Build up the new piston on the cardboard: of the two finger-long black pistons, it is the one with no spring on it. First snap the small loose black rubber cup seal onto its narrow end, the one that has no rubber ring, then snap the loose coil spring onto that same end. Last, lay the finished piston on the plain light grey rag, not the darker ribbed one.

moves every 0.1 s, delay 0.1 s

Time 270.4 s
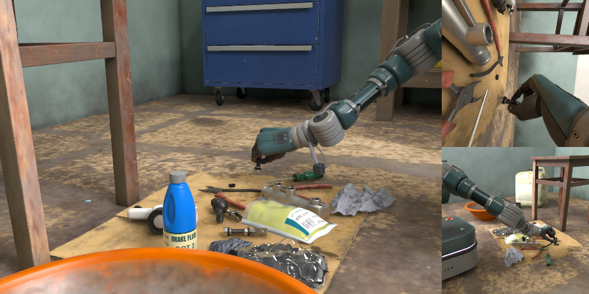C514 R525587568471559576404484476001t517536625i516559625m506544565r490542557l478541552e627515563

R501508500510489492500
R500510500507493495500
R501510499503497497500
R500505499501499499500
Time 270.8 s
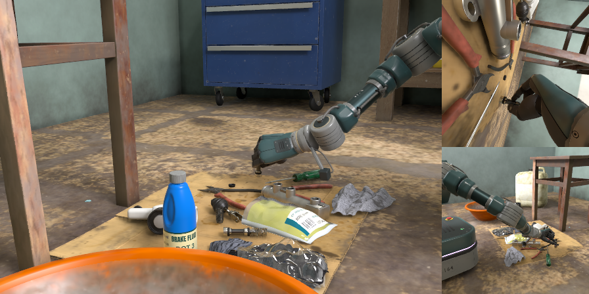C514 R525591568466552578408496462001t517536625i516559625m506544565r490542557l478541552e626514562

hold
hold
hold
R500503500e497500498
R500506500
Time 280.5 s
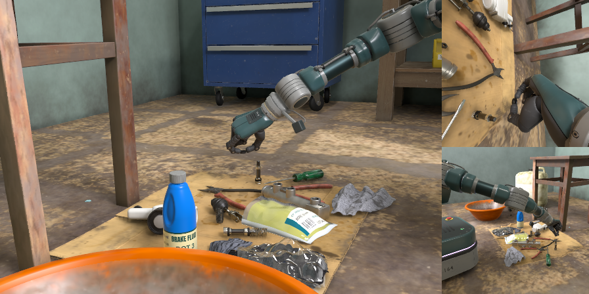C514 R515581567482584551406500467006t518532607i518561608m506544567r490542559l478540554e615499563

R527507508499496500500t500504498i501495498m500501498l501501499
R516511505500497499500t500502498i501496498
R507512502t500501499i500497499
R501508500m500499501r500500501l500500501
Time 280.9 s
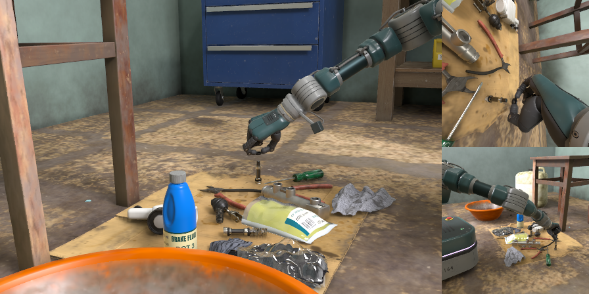C514 R524584570480585549408500462006t518532606i518561608m506545565r490542559l479541553e625499570

R500503500m500499502
hold
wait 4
R500501499500500501500
R500503499499500502500
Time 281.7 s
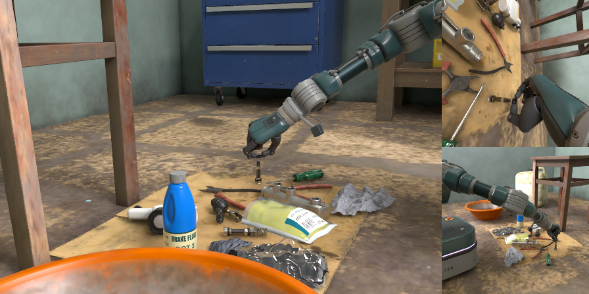C514 R524585570480585549408500462006t518532606i518561608m506544567r490542560l478541554e624500569

R500504499
R500503499
R500500499500500501500
hold
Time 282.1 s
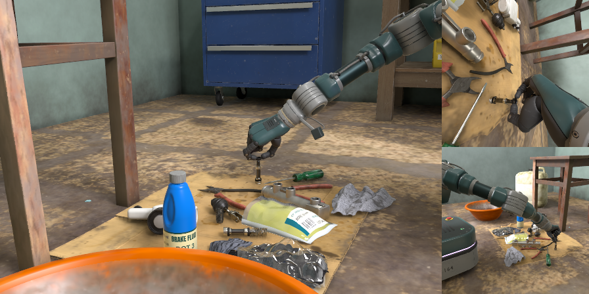C514 R524587570479585548408498462006t518532606i518561608m506544567r490542560l478541554e625501568

hold
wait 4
R500500500
R500501500
R500502499
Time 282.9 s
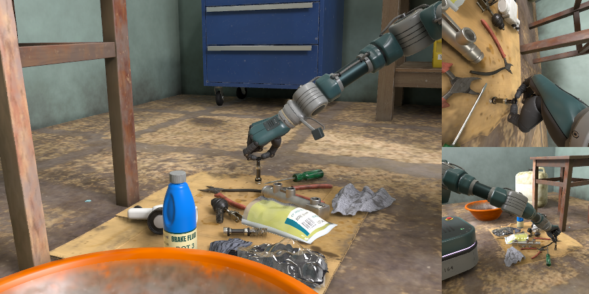C514 R524587570478585548408498462006t518532606i518561608m506544567r490542560l478541554e625502568

R501502499
R501502499
R500502500
R500502500
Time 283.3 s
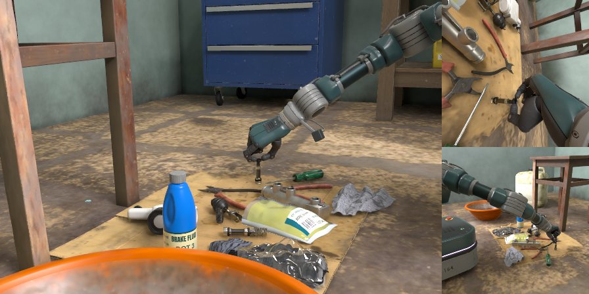C514 R524588570478585548408498462006t518532606i518561608m506544567r490542560l478541554e625503568

R500502500
hold
hold
hold
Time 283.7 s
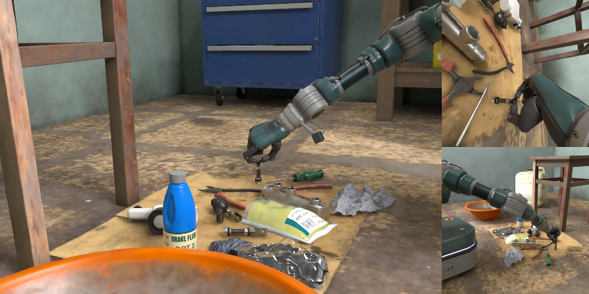C514 R524589570478585548408498462006t518532606i518561608m506544567r490542560l478541554e625503568

R500501499
R500502499
R500504500
R500504501
R501505500
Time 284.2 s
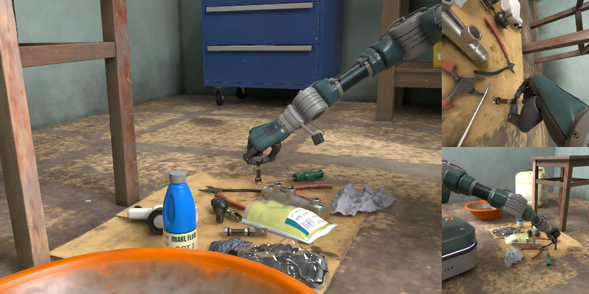C514 R524590570478585548408498462006t518532606i518561608m506544567r490542560l478541554e625504567

R501504500
R501503500
R501503500
R501503500
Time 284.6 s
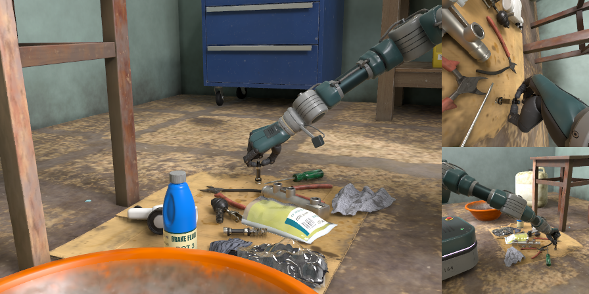C514 R524592570478585548408498462006t517532606i518561608m506544567r490542560l478541554e625505567

R501504500t500502499i501496497
Ri501495497
Rt500503499i501494497m500500498r500500499l500500499
R501501500t500505498i501493497r500501498l500500498
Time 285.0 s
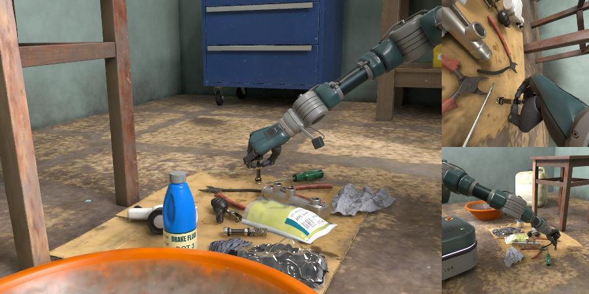C514 R524593570478585548408498462006t517532606i518562608m506544567r490542560l478541554e625506566

Rt501506497i502492496m500500497r500501497l500501498
Rm500501498
R501501500m500501498
R502503500l501500499
hold
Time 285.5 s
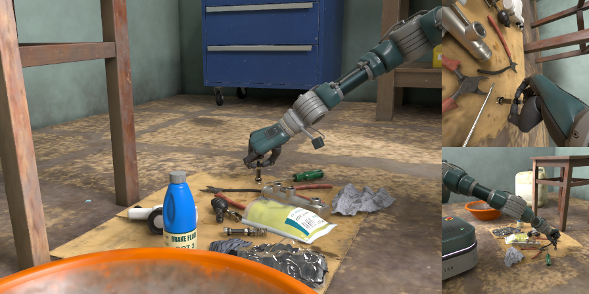C514 R524593570478585548408497462006t518532606i519561607m506545563r490543557l478542552e625506566

R502503500
Rt500506498r500501499
Rt500504499i500495499
hold
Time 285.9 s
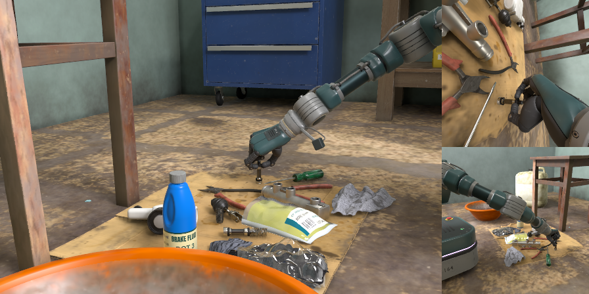C514 R524593570478585548408498462004t517533605i519559606m506545563r490543556l479542551e625506566

hold
R500499500t501502499i501496498
R500496500t500501500i500497499r500499501l500500501
R499494500i500498499m500500502r500499502l500499502
R498493500t500500499m500499503r500499503l500499503
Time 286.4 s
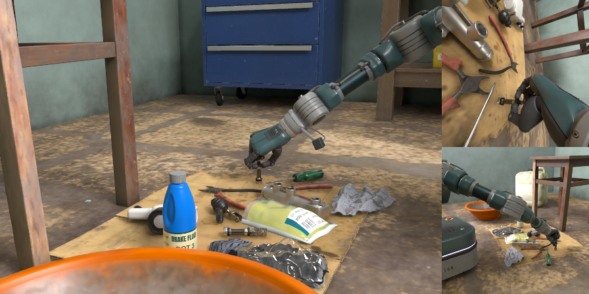C514 R524593570478585548408498462004t518533606i518560607m506545563r490543556l478542551e625506566

Rt500500499i500499499m500499504r500499503l501499503
Rm500499504r500499503l501499503
Ri500498499m500500503r500499503
Rr500499501
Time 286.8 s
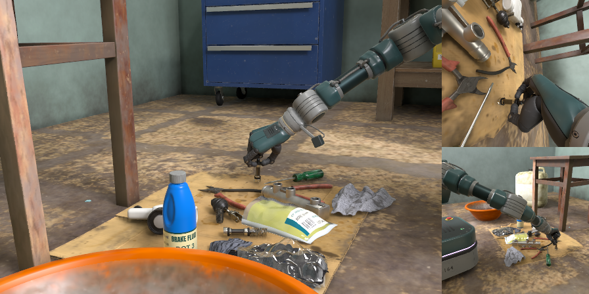C514 R524592570478585548408498462005t517532606i518560607m506544567r490542560l479540555e625505567

Rt500501499
hold
Rm500500499l500500499
R500501500
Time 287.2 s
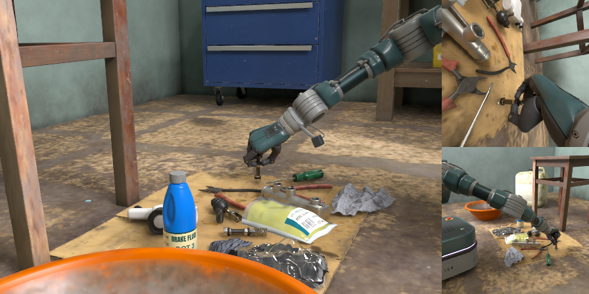C514 R524592570478585548408498462005t517532606i518560607m506544569r490541561l479540556e625505567

R500502500
R500503499
R500502500
R501503500
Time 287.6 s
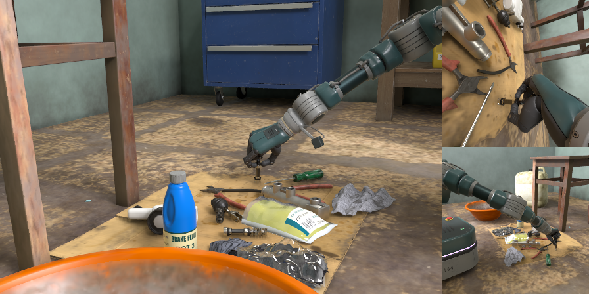C514 R524592570478585548408498462005t518533606i518560607m506544568r491541561l479540555e624506566

hold
hold
R500500499
hold
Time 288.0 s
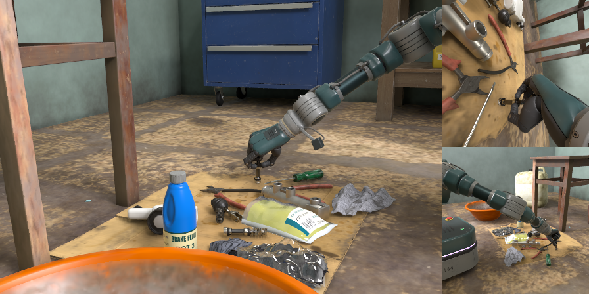C514 R524593570478585548408498462004t517533606i518560607m506544568r491541561l479540555e624506566

hold
Rt500501500i500497499r499501499
Rt500500502i500499502
Rt501493510i498509512m500500501r499500500
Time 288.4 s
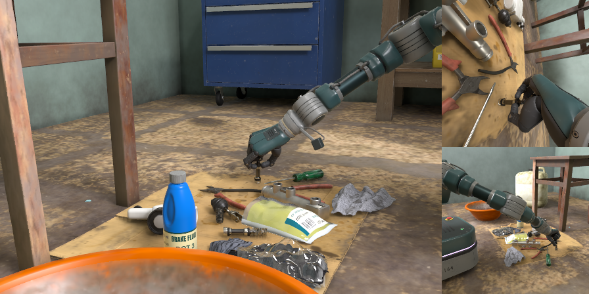C514 R524593570478585548408498462004t517533606i518560607m506544568r490541561l479540555e624506566

Rt499477518i496528518m500500502r500500502l500500501
Rt498463515i498540512m500500505r500499503l500500502
Rt500465506i500532502m500500505r500499505
Rt500482500i501516498m500500504r500499503l500500502
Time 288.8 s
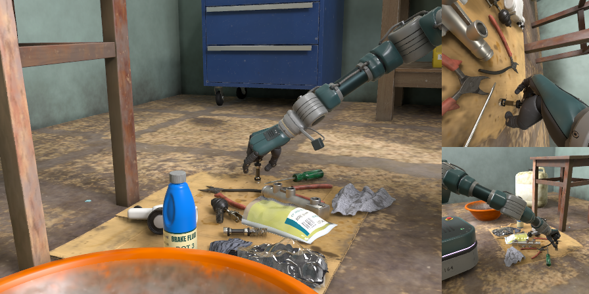C514 R524593570478585548408498462042t517510624i514589626m506544570r490541562l478540556e624506566

Rt499492499r500500502
Rt498496499i500502500l500500502
hold
Rl501500501
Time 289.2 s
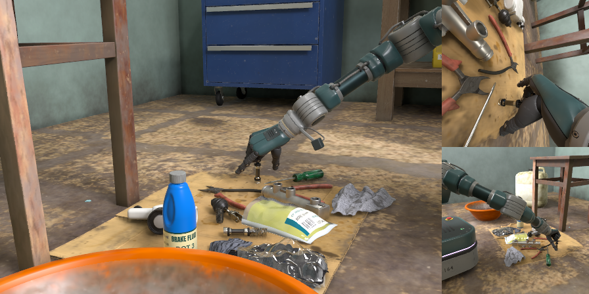C514 R524593570478585548408498462071t516489623i515606624m506544574r490540566l478540558e624506566

R500497500t500503501i500497501l501499501
R500490500t500509501i500492501
R500482499t500514501i500488501
R500474498t500512500i500491500e502483509
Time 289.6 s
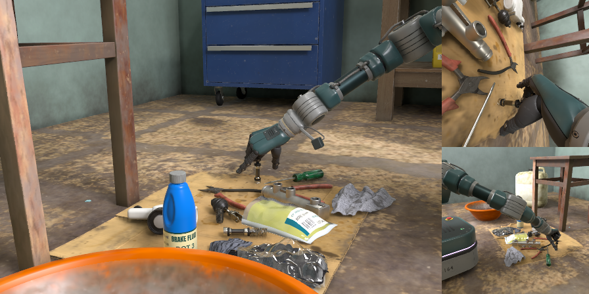C514 R524592570478585548408498462065t515492624i515600626m506544574r490540566l479539559e625506566

R498471494501501500500t500511500i500495499e500482508
R493472483501502500500t500512500i500493499
R489478472501503500500t500514500i500490500
R486487463500504500500t500512500i500490500
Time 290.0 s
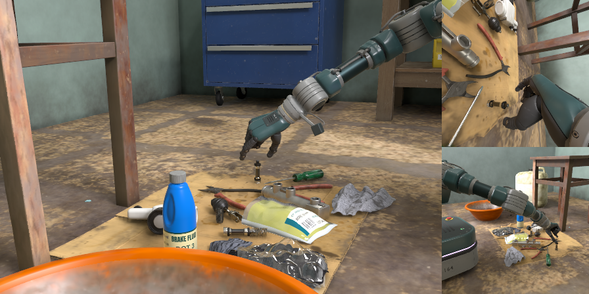C514 R523582567479584549407498463043t515508625i515588626m506544574r490540566l479539560e625499569

R485494460501504500500t500510500i500489500
R485499458501503500500t500508500i500488500
R484498459501503500500t500499500i500497500e477509480
R484499458501503500500t500505499i500493499m500500498r500500499l500500499e475508478
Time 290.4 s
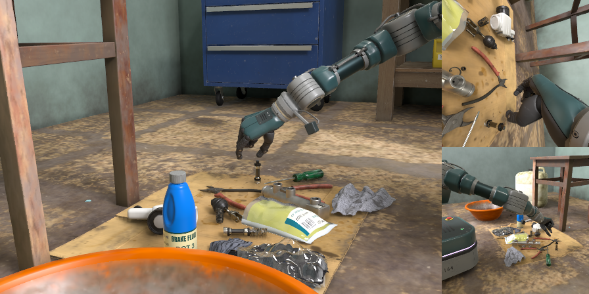C514 R518579554481584551406498467024t515521625i515576626m506544574r490540566l479539560e618502564

R484499458501504500500t500502500i500496500m499500500r500500501l500501500e475508475
R485500458501504500500t500504500m500500501e476510473
R484499458501503500500t500503499i500496499m500500501r500501500e477508472
R485500458501503500500t500501500i500499500r500500499
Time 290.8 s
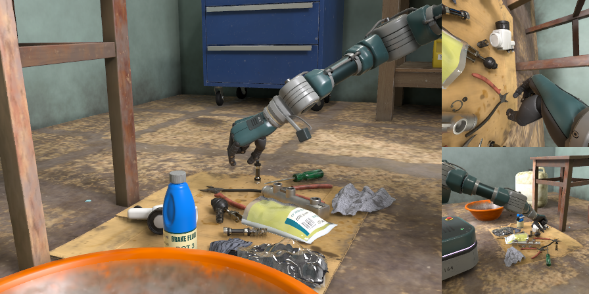C514 R511579535484584553404499472016t515525624i515569626m506543574r490540566l478539559e609505555

R484499458501503500500r500500499l500499500
R485500458501504500500r500499500
R484500459501503500500r500500501
R485501459501503500500l501500500
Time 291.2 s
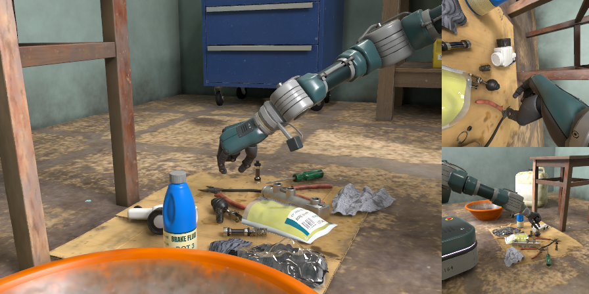C514 R505579519487583554403500477015t515526624i515568626m506543574r490540566l478539560e599509542

R485504461501503500500e481504459
R488511466501503500500e484505459
R490517475501503501500
R495521485
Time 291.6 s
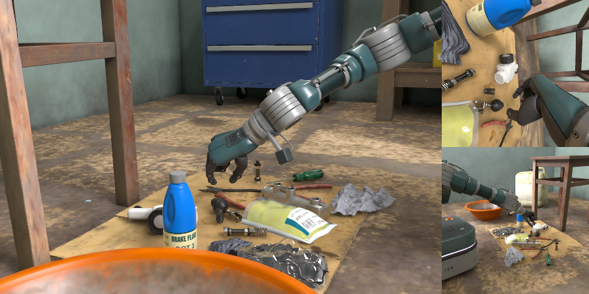C514 R499581503489582556402500481015t515526624i515568626m506543574r490540566l479539560e592511526

R498521492501501500500
R500517498501501500500
R500512499
hold
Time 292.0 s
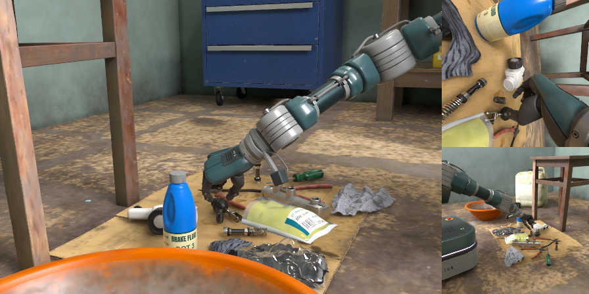C514 R497589499491582557401500483015t515526624i515568626m506543574r490540566l479539560e591515516

hold
hold
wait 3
R499505498t500502499i500497499
R498511497t500507499i500492498m500500499r500500498l500500499
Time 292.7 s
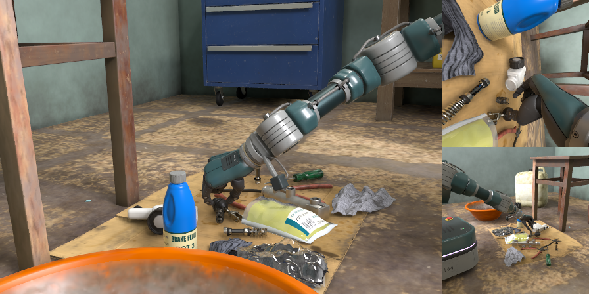C514 R497590499490582557401500483015t515526624i515568626m506543574r490540566l479539560e591515515

R499517497t500501500i500498500m500501500r500500499l500501500
R500517499t500505499i500495499m500500499r500500499l500500499
R501516499t499498501i499503501m500500501r500500501l500500501
R501512500
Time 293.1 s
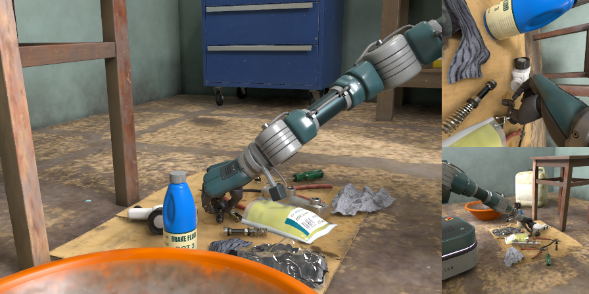C514 R497596498491582557401500484009t515530624i516563625m506544574r490540565l479539559e591517509

R500506500t500497501
Rt500499500i500501500
hold
hold
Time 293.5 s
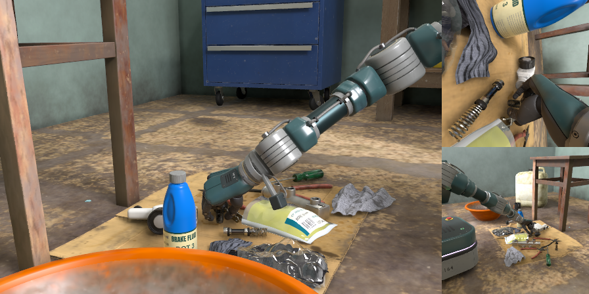C514 R497600498490582557401500483012t515528624i515566625m506544575r490540566l478539560e591519506

hold
Rt500505500i500495500
hold
Rt500505500i500495500
Rt500505500i501494500
Rt500502499i500497499
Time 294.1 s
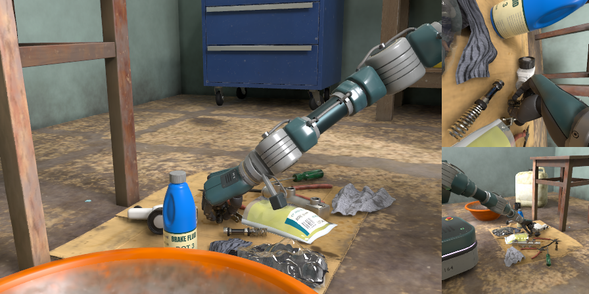C514 R497600498490582557401500483006t515532625i515562626m506544575r490540566l478539560e591519506

Rt501508497i502491497m500500498r500500498l500500498
R501500500t502515495i503485494m500500497r500500497l501500497
Rt502517494i503484494m500500497r500500497
Ri502484494m500500497r500500497l501501497
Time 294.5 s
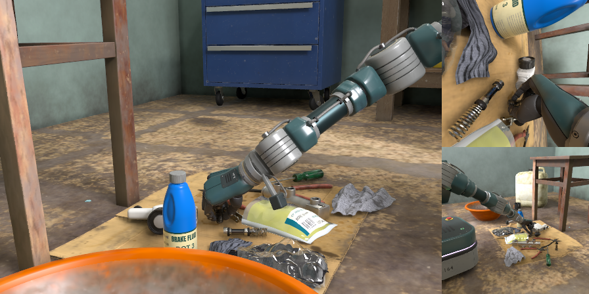C514 R497599498490582557401500483004t515533624i516560625m506544573r490540565l478539559e591519506

Rm500500497r500500497
Rm500500497r500500497l500500498
Rm500500497r500500497l500500498
hold
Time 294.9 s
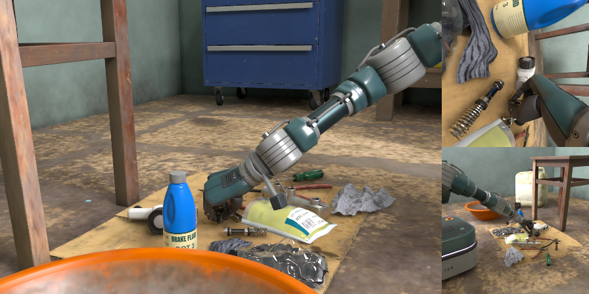C514 R497600498490582557401500483003t515534624i516559625m506544569r490540561l479540555e591519506

R500498500m500500497r500501497l500501498
R500494500
R500489500m500500497l500501498
R500482500m500500497r500501499
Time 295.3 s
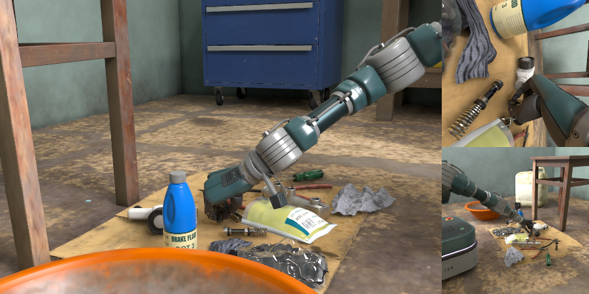C514 R497599498490582557401500483003t515534624i516559625m507544566r490541558l478541553e591519506

R500476501500499500500
R501469502500498500500e498486528
R502464505500497500500m500501499r499501499
R505460514500496500500
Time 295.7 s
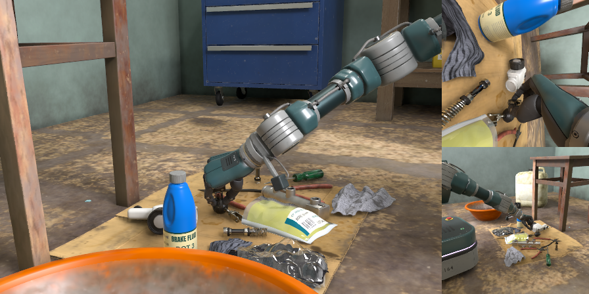C514 R497589499489582557402500482003t515534624i516559625m507544563r490542557l478541551e591515515

R510463525500495500500
R515474539500495500500
R519486547500495500500e522488552
R521496553500494499500e525489549
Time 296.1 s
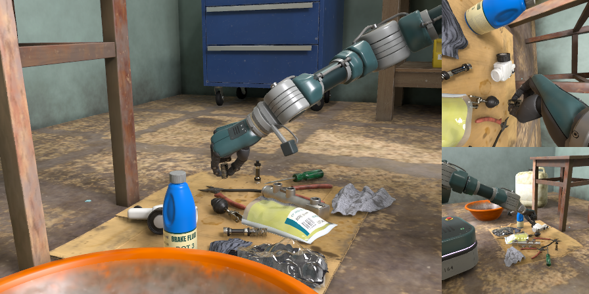C514 R500576508485582556403499476003t515534624i516559625m507545562r490542556l478541551e594509533

R521498553500494499500e528490545
R521499554500494500500e529491541
R521500553500495500500
R522500554500494500500
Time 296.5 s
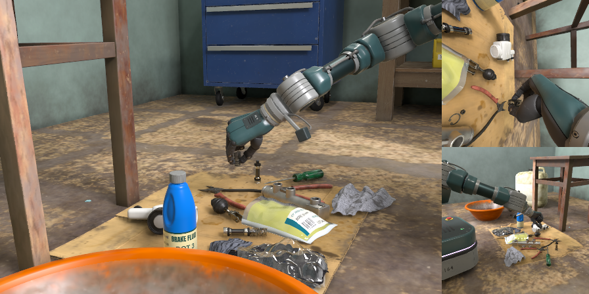C514 R508575529481582554405500468003t515534624i516559625m507545562r490542556l478541551e606505552

R521499553500494500500
R521499552500494500500
R520500549500495500500e526486523
R518500545500496500500
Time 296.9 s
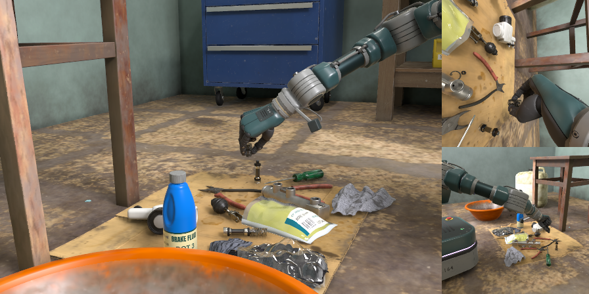C514 R517575550477582553408500460003t515534624i516559625m507545562r490542556l478541551e619501565

R515501539500496500500
R512504532500496499500
R510507525501497499500
R506509514
